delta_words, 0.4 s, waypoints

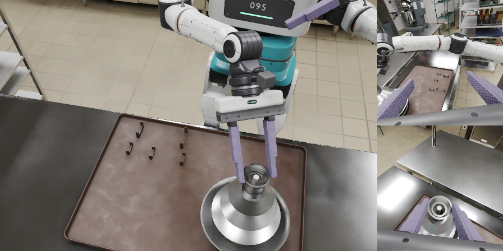R 135 637 365, 13 72 -68, -98 0 -18, 57. L 219 496 746, -86 49 -16, -18 1 98, 128. Camera 948, -1 79 61, 100 1 0

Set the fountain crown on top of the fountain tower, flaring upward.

R down 2 open 28 L right 0
